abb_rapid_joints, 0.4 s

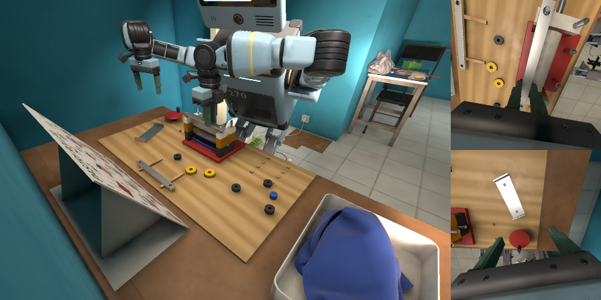R joints 153 71 -93 125 -70 103 51, 398 -327 180, 0 0 -100, 9 -100 0, 92. L joints 150 18 -99 102 -68 84 161, 460 27 149, 0 0 -100, -98 18 0, 17. Torso joints 266. Base. Camera 1002 401 470, -72 -42 -55, -51 86 2
T_ROB_R: MoveAbsJ [152.6,71.3,-93.4,125.1,-69.7,102.9,50.9], vmax, fine, tool0;
T_ROB_R: g_MoveTo 92.0;
T_ROB_L: MoveAbsJ [149.7,17.9,-99.2,102.5,-68.2,84.0,161.5], vmax, fine, tool0;
T_ROB_L: g_MoveTo 17.0;
Set_torso [265.8];
Set_base [0.0,0.0,0.0];

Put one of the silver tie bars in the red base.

T_ROB_L: MoveAbsJ [148.9,17.9,-99.8,103.0,-69.0,83.1,161.9], vmax, fine, tool0;
T_ROB_L: g_MoveTo 0.1;
Set_base [-0.2,0.0,0.0];
